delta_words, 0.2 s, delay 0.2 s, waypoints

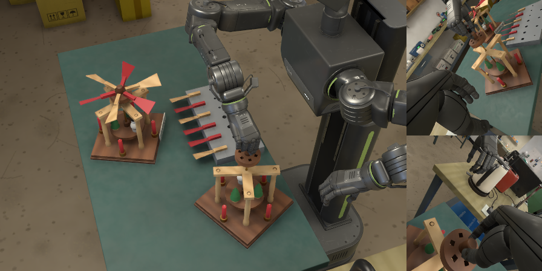R 103 974 800, 1 100 -1, 47 -1 -88, 7, tips 13 25 105, 13 51 106, 5 38 53, -9 36 47, -18 35 43. L 307 971 650, 0 100 0, 96 0 -28, 36, tips 12 -15 104, 18 -63 105, 3 -64 105, -10 -64 102, -23 -66 92. Base. Camera 1233, -1 75 66, 100 1 0

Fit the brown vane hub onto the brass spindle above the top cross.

R right 1 down 6 tipnear 1 cw 2 close 7t501512496i502490496m500500500r500500500l501499501 L right 0 open 1t500500500i500500500m500499500r500499500l500499500 B500500500
